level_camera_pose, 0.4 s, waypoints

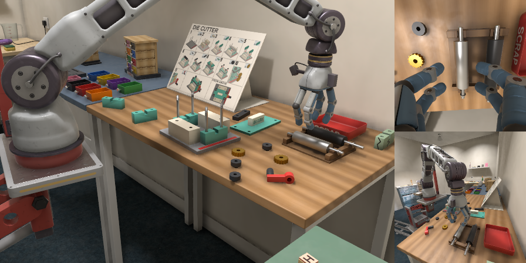R 313 365 969, 0 100 0, 79 0 62, 49, tips 19 -32 147, 18 32 146, -18 32 146, -18 -32 147. Base. Camera 1279, 0 38 92, 100 0 0
R578591492500600500579500562049t500500500i500500500m500500500r500500500 B500500500

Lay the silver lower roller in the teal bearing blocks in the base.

R579592492500600500578500563047t500502500i500499500m500499500r500502500
